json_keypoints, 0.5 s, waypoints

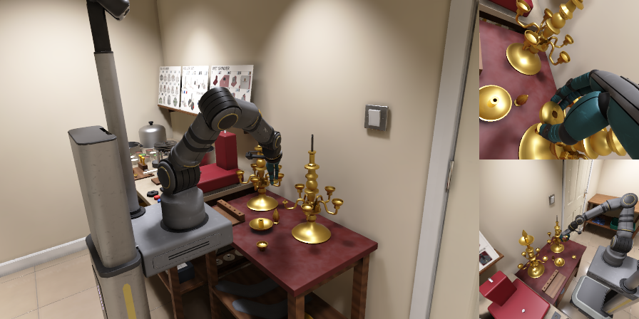R 445 37 248, 0 -1 -100, 77 64 -1, 30, tips 13 18 104, 20 60 105, 5 61 105. Base. Camera -271 -860 704, 51 80 -31, 83 -55 -6
{"arm": {"points": [445.4, 38.2, 368.0, 425.7, 21.3, 248.2, 464.2, 53.6, 247.8], "thumb": [12.5, 17.9, 104.3], "index": [19.7, 60.5, 105.1], "middle": [5.3, 61.0, 105.0]}, "base": [0.0, 0.0, 0.000]}

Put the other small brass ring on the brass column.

{"arm": {"points": [551.2, -5.1, 537.9, 536.4, -15.0, 417.9, 565.4, 5.1, 417.9], "thumb": [13.5, 27.8, 102.3], "index": [19.7, 56.2, 104.2], "middle": [4.8, 56.2, 103.1]}}
